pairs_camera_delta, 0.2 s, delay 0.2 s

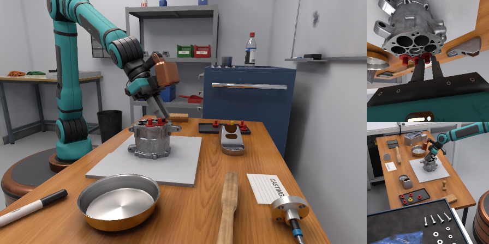R -61 -20 673, 50 86 -4, 47 -23 85, 18. Camera 287, 1 -96 -27

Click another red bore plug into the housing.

position x=+4 y=-25 z=-4 rotation rx=+0.0 ry=-0.2 rz=+0.0
